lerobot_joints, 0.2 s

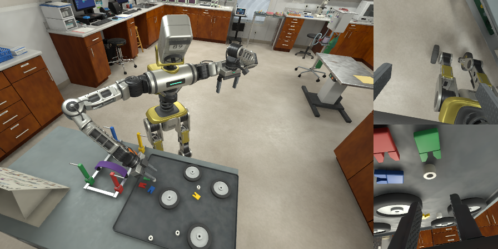R joints 85 82 -122 113 -68 21 -53, 389 -277 66, 38 55 -74, -83 56 -1, 38. L joints 118 65 -74 128 -53 113 -107, 268 241 388, 0 0 -100, 0 -100 0, 110. Torso joints 476. Base. Camera 888 -403 883, -62 40 -67, 50 87 5
{"right_j1.pos": 84.9, "right_j2.pos": 82.1, "right_j3.pos": -121.8, "right_j4.pos": 112.6, "right_j5.pos": -67.7, "right_j6.pos": 20.9, "right_j7.pos": -53.0, "right_grip.pos": 34, "left_j1.pos": 117.6, "left_j2.pos": 65.0, "left_j3.pos": -73.7, "left_j4.pos": 127.7, "left_j5.pos": -52.9, "left_j6.pos": 113.3, "left_j7.pos": -107.5, "left_grip.pos": 100, "t1.pos": 476.3, "forward.pos": 0.0, "left.pos": 0.0, "turn_left.pos": 0.0}

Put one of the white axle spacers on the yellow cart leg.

{"right_j1.pos": 82.1, "right_j2.pos": 80.4, "right_j3.pos": -121.6, "right_j4.pos": 110.8, "right_j5.pos": -64.7, "right_j6.pos": 18.6, "right_j7.pos": -56.6, "right_grip.pos": 31, "left_j1.pos": 117.6, "left_j2.pos": 65.0, "left_j3.pos": -73.7, "left_j4.pos": 127.7, "left_j5.pos": -52.9, "left_j6.pos": 113.3, "left_j7.pos": -107.5, "left_grip.pos": 100, "t1.pos": 476.3, "forward.pos": 0.0, "left.pos": 0.0, "turn_left.pos": 0.0}
